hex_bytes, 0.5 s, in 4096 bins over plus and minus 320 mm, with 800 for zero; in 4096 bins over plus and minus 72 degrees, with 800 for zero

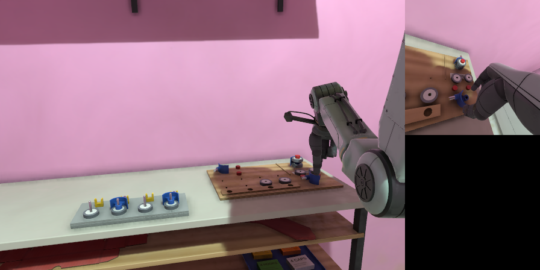R 359 310 824, 0 100 0, 48 0 88, 28, tips 19 24 149, 19 89 150, 8 52 89, -13 48 79. Base. Camera 378, -1 23 97, 100 4 0

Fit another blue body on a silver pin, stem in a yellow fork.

8018008A6800800800C2F800800800800800800800800800800800800800800800
